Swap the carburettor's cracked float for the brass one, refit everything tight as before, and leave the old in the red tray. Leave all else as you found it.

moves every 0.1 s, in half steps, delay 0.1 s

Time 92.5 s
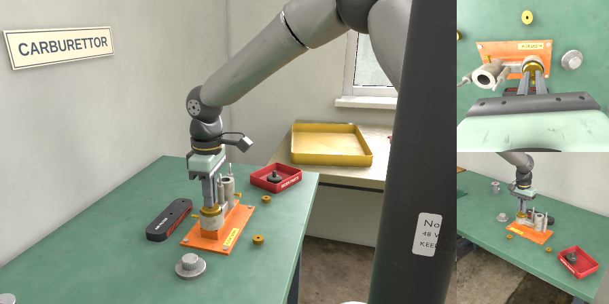C521 R483594418500600500471500404011e547490372

R500512500
R500512500
R500510500
R500510500
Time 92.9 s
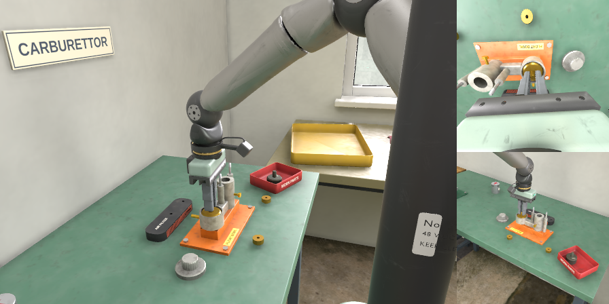C521 R483597418500600500471500404011e546491373

hold
hold
R500502500500500500511
hold
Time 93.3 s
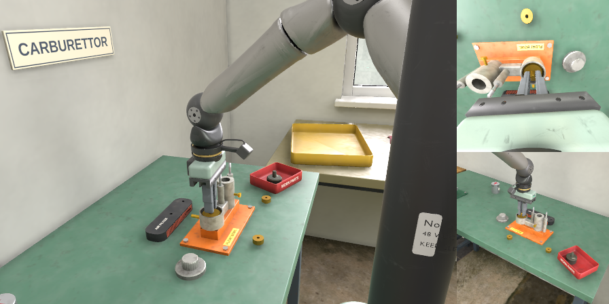C521 R483598418500600500471500404011e546491373

hold
hold
R500496500
R500482500500492500500
R499468496500480500500
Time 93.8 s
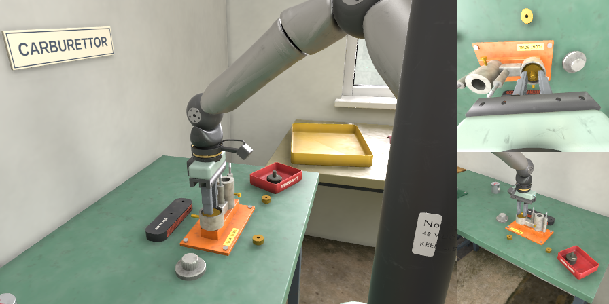C521 R483598418500600500471500404022e546491373

R490468473500468500500
R480478448500460500526
R472494423500458500500
R468514407500456498500
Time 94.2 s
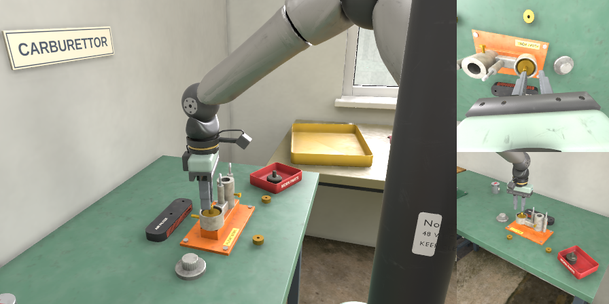C521 R481592412500600500493500400040e548488370

R465536409500456498500
R470554422500458500500
R483556452500466502500
R493546478500476502500
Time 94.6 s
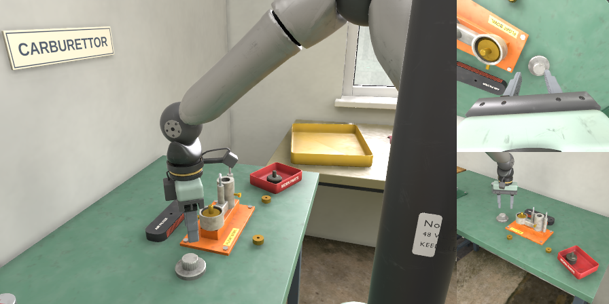C521 R474599392501600500527500404048e543487367

R498528493498488500500
hold
R500500500500500500500
hold
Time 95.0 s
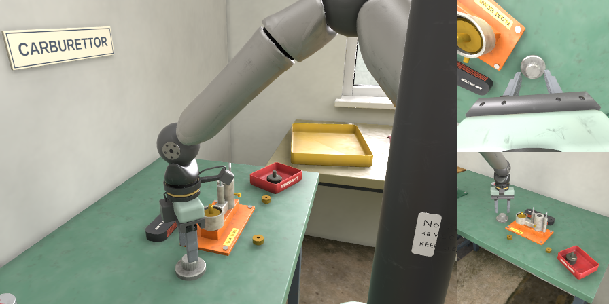C521 R473606390500600500537500407048e540490370

R500502500
R500514502
R500526500
R500528500
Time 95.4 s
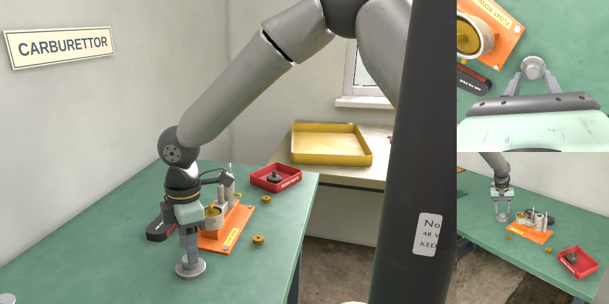C521 R473608390500600500537500407048e540491370

R500524500
R500518500
R500512500
hold
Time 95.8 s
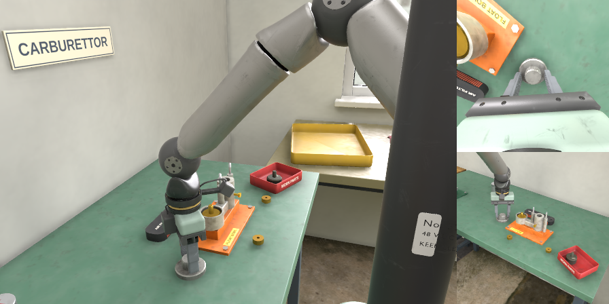C521 R473612390500600500537500407048e538493372

R500502500
R500500500500500500460
R500500500500500500460
R500500500500500500466
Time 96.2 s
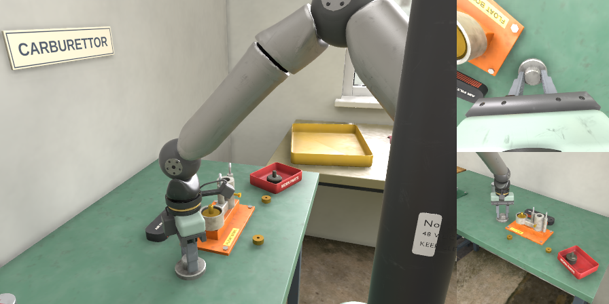C521 R473613390500600500537500407034e538494372

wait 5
R500484500500478500500
R501466502500452500500
R502446507500428500500
R505432514500408500500
